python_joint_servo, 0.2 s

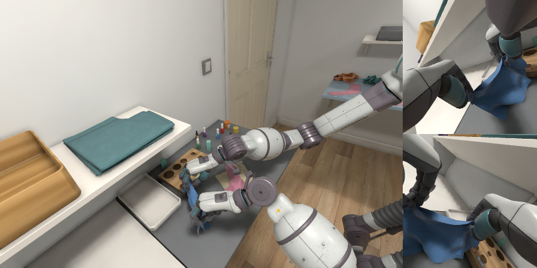R joints 61 9 -42 85 10 -52 25, 869 120 125, 37 16 -92, 84 36 40, 0, tips 21 54 151, 32 69 154, 6 67 153. L joints 42 30 -26 111 -8 -72 51, 779 252 127, 38 12 -92, -88 -27 -40, 0, tips 20 -53 150, 25 -70 154, 6 -65 153. Torso joints 484. Base. Camera 624 604 755, 27 -78 -57, -96 -27 -9
right.servo_j([1.061, 0.149, -0.741, 1.492, 0.168, -0.900, 0.432])
right.gripper.move(0.000)
right.move_thumb(0.021, 0.054, 0.151)
right.move_index(0.032, 0.069, 0.154)
right.move_middle(0.006, 0.067, 0.153)
left.servo_j([0.740, 0.532, -0.461, 1.933, -0.142, -1.259, 0.882])
left.gripper.move(0.000)
left.move_thumb(0.020, -0.053, 0.150)
left.move_index(0.025, -0.070, 0.154)
left.move_middle(0.006, -0.065, 0.153)
torso.move(0.484)
base.move(0.000, 0.000, 0.000)

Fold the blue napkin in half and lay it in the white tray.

right.servo_j([1.054, 0.166, -0.736, 1.512, 0.167, -0.787, 0.419])
right.move_thumb(0.026, 0.084, 0.136)
right.move_index(0.029, 0.046, 0.143)
right.move_middle(0.007, 0.059, 0.149)
left.servo_j([0.719, 0.506, -0.482, 1.978, -0.322, -1.283, 0.957])
left.move_thumb(0.026, -0.082, 0.136)
left.move_index(0.029, -0.046, 0.143)
left.move_middle(0.007, -0.057, 0.148)
